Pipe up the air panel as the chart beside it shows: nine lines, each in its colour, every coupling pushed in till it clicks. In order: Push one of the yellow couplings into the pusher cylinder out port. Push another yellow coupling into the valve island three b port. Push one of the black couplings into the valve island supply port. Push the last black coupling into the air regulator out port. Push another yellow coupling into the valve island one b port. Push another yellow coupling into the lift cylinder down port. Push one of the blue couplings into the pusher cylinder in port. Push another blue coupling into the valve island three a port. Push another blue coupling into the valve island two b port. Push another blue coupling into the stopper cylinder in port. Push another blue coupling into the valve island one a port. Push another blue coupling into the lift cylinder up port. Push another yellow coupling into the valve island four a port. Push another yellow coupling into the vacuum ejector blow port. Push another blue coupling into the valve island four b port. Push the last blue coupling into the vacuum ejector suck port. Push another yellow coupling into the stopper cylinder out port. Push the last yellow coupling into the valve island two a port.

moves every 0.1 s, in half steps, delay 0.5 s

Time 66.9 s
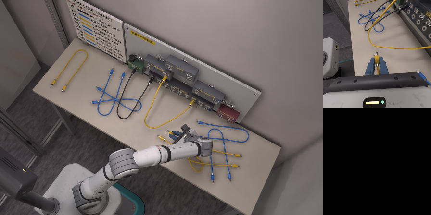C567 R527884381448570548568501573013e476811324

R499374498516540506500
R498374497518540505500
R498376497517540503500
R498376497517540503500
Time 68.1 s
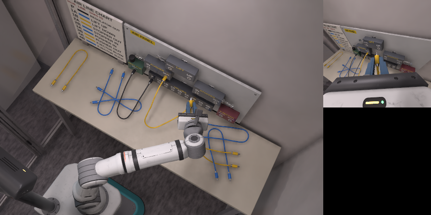C567 R538806386504545589600500495013e448799312

R506420501512528492500
R511448502508522494500
R509476503
hold
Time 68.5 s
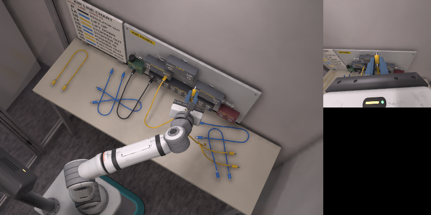C567 R537779385533534588594500465013e438798310

R501502502502500499500
hold
hold
hold
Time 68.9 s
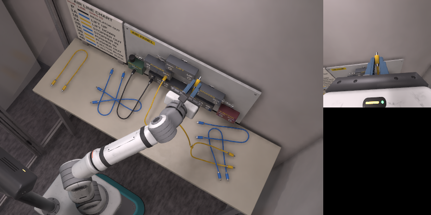C567 R538760385552525581584500446013e436798310

hold
R500504500
R502506499
hold
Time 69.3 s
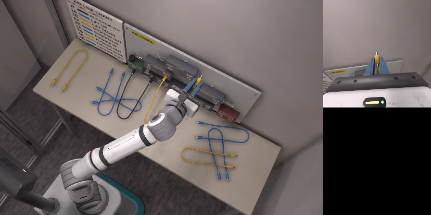C567 R539759385554523581583500445013e436798310

R500502500
hold
hold
hold
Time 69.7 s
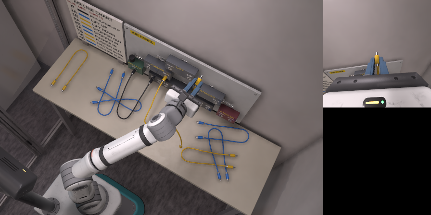C567 R539759385554523581583500445013e436798310

R516512506500502500500
R535526512
R555552523500498500500
R562572530498494501500
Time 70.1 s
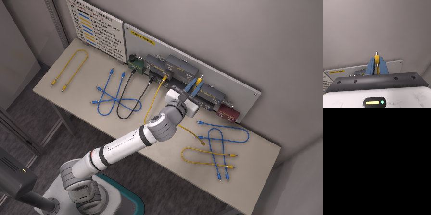C567 R539759385554523581583500445013e436798310

R547582540493488505500
R527578547490486507500
R506562537490488507500
R494546523492492506500
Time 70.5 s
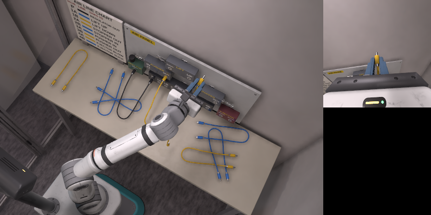C567 R542762387554524581583500444013e438798311

R486536512492496503500
R483530507494498502500
R482528503495498503500
R481528501495498503500
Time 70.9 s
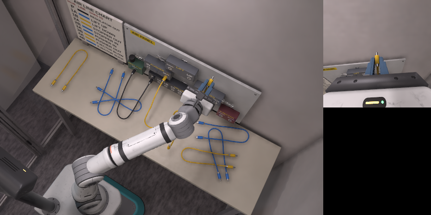C567 R552778395547528583587500451013e446799314

R480530499495498503500
R477532502492498503500
R471538501491498504500
R464550501489498505500
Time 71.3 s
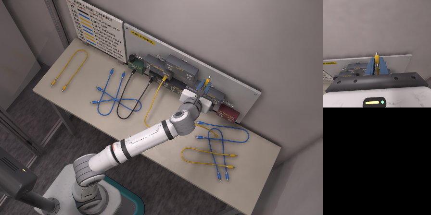C567 R551786399543534583589500454013e446799315

R448570502487498506500
R433586502484498509500
R425598508481498508500
R424602514481498508500
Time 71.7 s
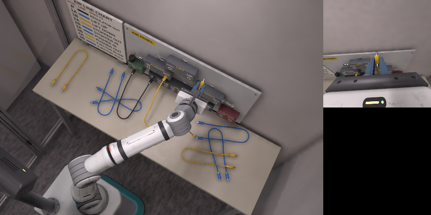C567 R546792399541538583589500455013e442799313

R426604522484498509500
R426604530484498509500
R429604537487500506500
R430600543489500505500
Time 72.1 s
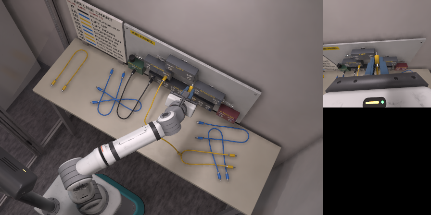C567 R535806399538548579590500456013e434798310

R433598547491500504500
R433600551492500503500
R433600554493502505500
R434598553493502505500
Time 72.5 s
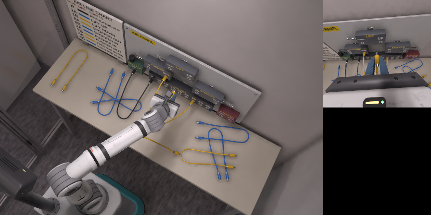C567 R519828404534559573590500457013e426798305

R441600555492502503500
R454602556492502503500
R490604556495502503500
R530598550498504504500
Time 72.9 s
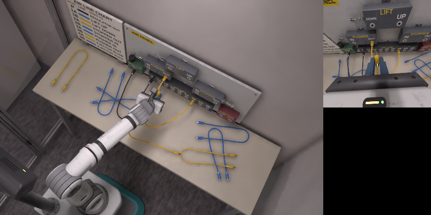C567 R505850414533565568590500457013e427798304

R568578538499504503500
R589554526500504500500
R580532513500504500500
R558520506500504500500
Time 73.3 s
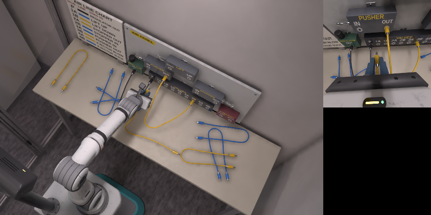C567 R493871426533569564589499455013e432798313

R531508503
hold
hold
hold
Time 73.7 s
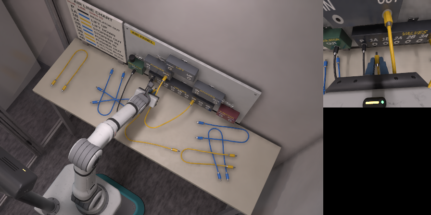C567 R505888435533571562588500453013e443801330

hold
hold
hold
hold
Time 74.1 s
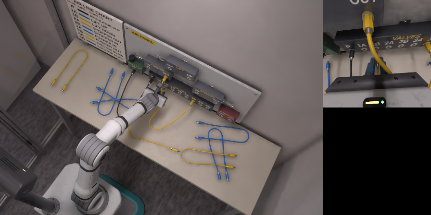C567 R512890436534571562587500451013e447803334

R502500503
R506500508
R507500510
R507502510
R505502511502500499500
R505502511
R505502511
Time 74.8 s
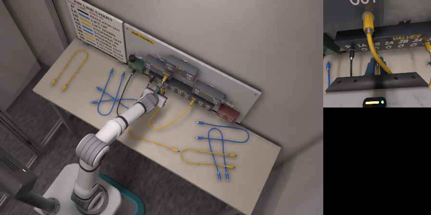C567 R512890437535571562587500451013e447803334

R507502510
R508502512
R509502513
R509502516
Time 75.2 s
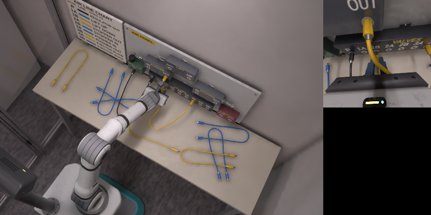C567 R514890439535570562587500451013e448804336

R509502516
R511502519
R512502521
R512502521
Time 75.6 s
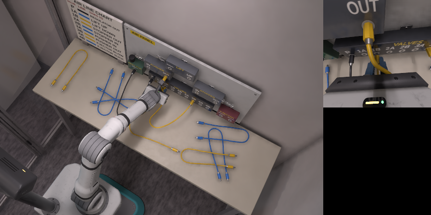C567 R515890440535570562587500451013e449804337

hold
R506502508
R503502505
hold
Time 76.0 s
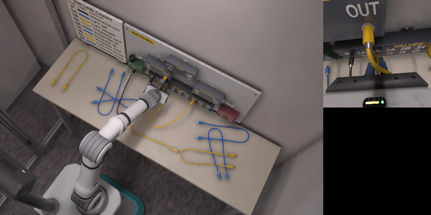C567 R515890441535570562587501451013e450805338

hold
hold
hold
R501504502
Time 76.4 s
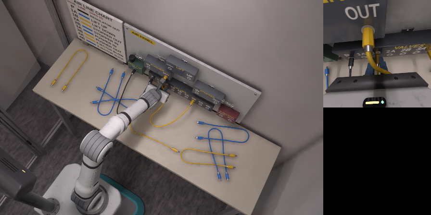C567 R516890442535570563587501451013e450805338

hold
hold
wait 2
R500502500500500500500
hold
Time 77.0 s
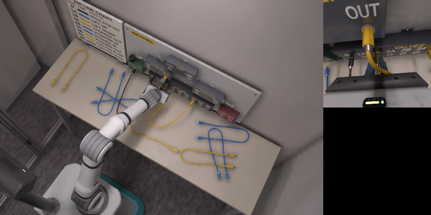C567 R516890442535569563587500451013e450805338

hold
hold
R500502500500500500500
hold
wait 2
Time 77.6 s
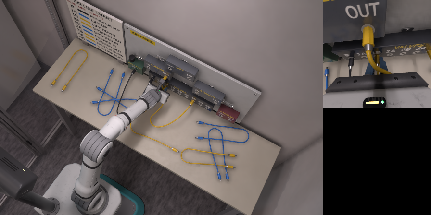C567 R516890442535569563587500451013e450805338

R500502500500500500515
hold
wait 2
R501504497498500501500
R493496486497498502500
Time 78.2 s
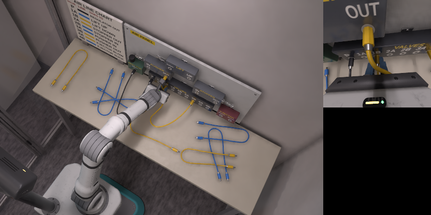C567 R516890442536569563587501450013e450805338

R480490475
R453482467498498501500
R425480462498498501500
R409470456498498501500
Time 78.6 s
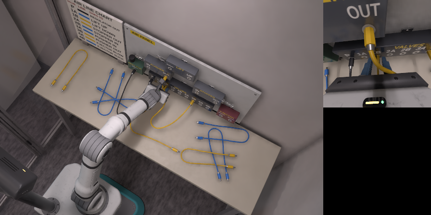C567 R516890442536569563587500450028e450805338

R407460450497500502500
R415448440497502502500
R429438430495508503500
R450434418495518503500
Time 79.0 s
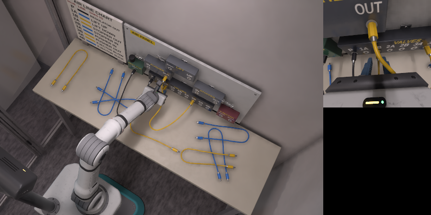C567 R511887438535570562587500451028e446802333

R473438412495530503500
R507452412497544502500
R542464420498556501500
R561476426498560501500
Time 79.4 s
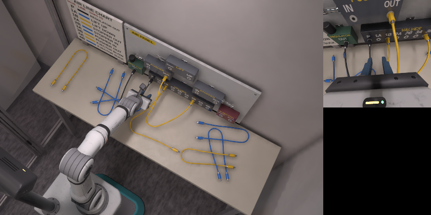C567 R491879427534571561587500451028e433798316

R566482430498562501500
R571502431497562502500
R576526435496560505500
R577552439497558507500
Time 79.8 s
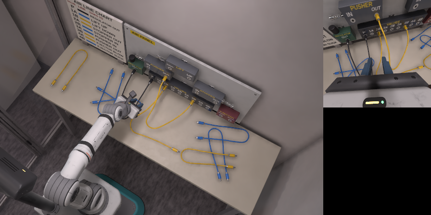C567 R485866408545574551575500434028e424798297

R577570442497556507500
R574582446497554507500
R571588448499552506500
R568592448500552507500
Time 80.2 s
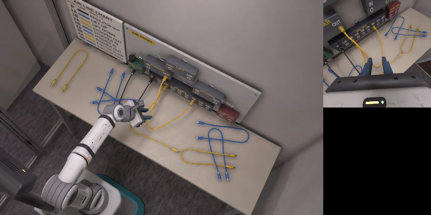C567 R499862393561575526539501408028e424798296

R565594450500550507500
R556592458501544504500
R543586468502534503500
R525570480501520502500
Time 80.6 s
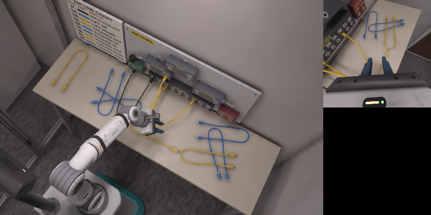C567 R515875380562578500499500400028e430798309

R510554490
R501530497500502500500
hold
hold
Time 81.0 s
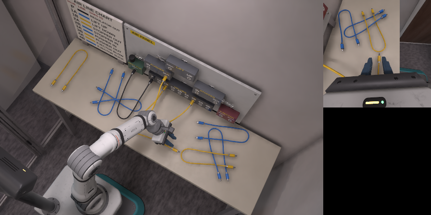C567 R529894370554581479464500407028e443800323

hold
hold
hold
hold
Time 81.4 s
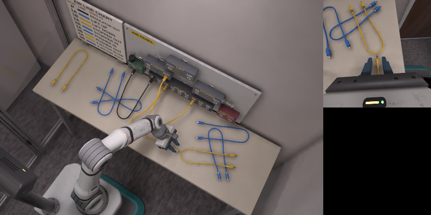C567 R532906367552582474455500410028e450802329

hold
R500500500
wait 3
R497522502
R492540503499500498500
R495548503
R498544501
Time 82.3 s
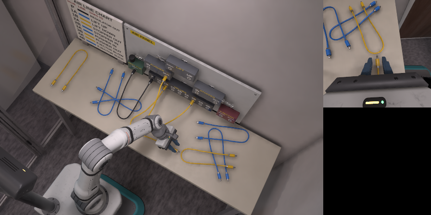C567 R532905367551582475455500411028e450802329

R499528498
hold
hold
hold
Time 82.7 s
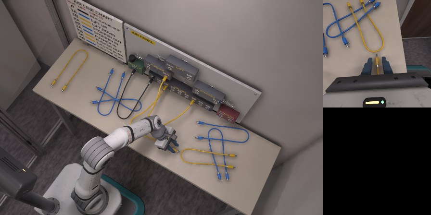C567 R531911368552581474455500411028e452803331

hold
R500502500500500500472
hold
hold
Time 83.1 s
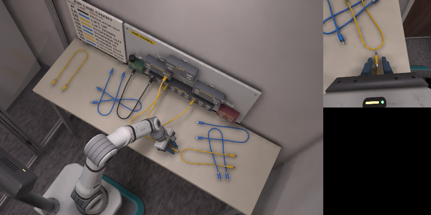C567 R531915368552581474455500411028e454805334

hold
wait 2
R500490500
R500470500
R498442508500494500500
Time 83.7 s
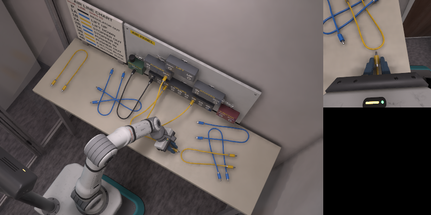C567 R531915368552581474455500411015e454805334

R493418522500484500500
R488406545500468500500
R482408569500452500500
R479412585500442500500
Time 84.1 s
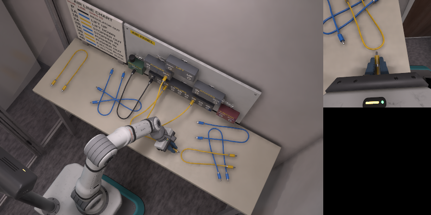C567 R531914368552581474455500411013e454804334

R479412590500440500500
R481412591501440502500
R482416593501440502500
R482418593501440502500
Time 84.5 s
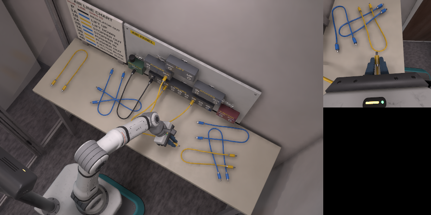C567 R529898373555581481467500406013e446801326

R481418596501440502500
R480418597500440500500
R479420600500442500500
R478424595501442502500
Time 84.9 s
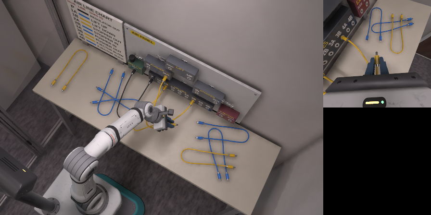C567 R525878392558581506510500401013e438799320

R478432588503442501500
R480444572503450501500
R485460552500464500500
R490478531500478500500
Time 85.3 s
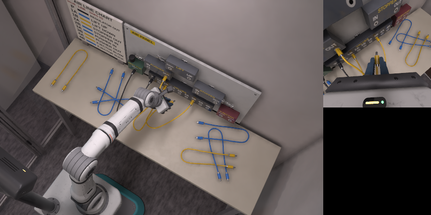C567 R521860412549582530552500415013e438799320

R495492513
hold
R502502499500498500500
hold
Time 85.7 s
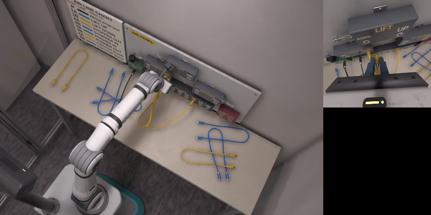C567 R516844431533582547582500442013e443801327

hold
hold
hold
R500502500
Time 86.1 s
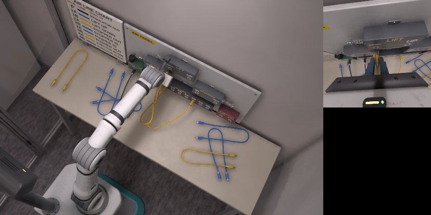C567 R515841435529581550587500451014e445801330

R501502504
R501502509
R502502510500498500500
R505502511
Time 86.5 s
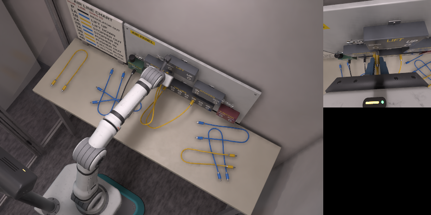C567 R515841435528582551587500451014e445801330

R507502510
R505502511
R504500509
R504502509
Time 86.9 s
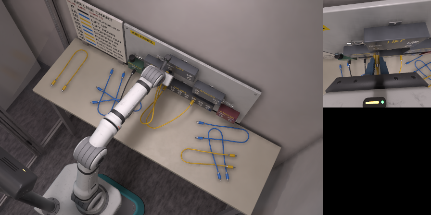C567 R515841436528582551587500452014e445802331

R506502513
R507502514
R509504516
R507504514
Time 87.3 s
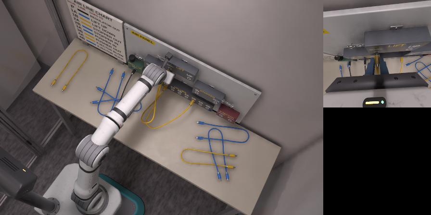C567 R516841438528582551588500452014e447803333

R511504519
R512504521
R513504523
hold
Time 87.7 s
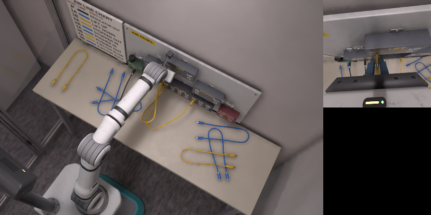C567 R517841440527582550588500452013e448803335

R507504514
R505504511
R505504507
hold
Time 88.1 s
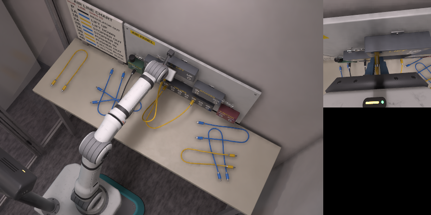C567 R518841441527583549588500452014e450804337

hold
R501504502500500500500
hold
hold
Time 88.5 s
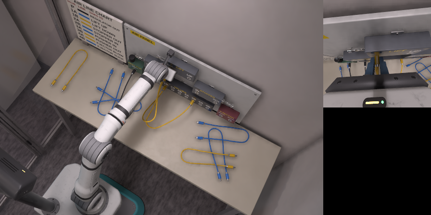C567 R518841441527582550588500452013e450804337

hold
R500502500
hold
hold
